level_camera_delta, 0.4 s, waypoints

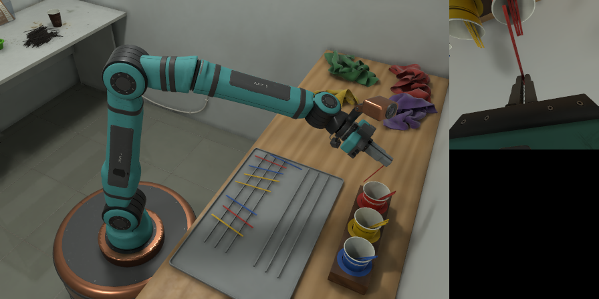R 446 742 778, 76 37 -53, 57 1 82, 5. Camera 977, 0 67 74, 100 0 0

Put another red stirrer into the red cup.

R526582497498500497502
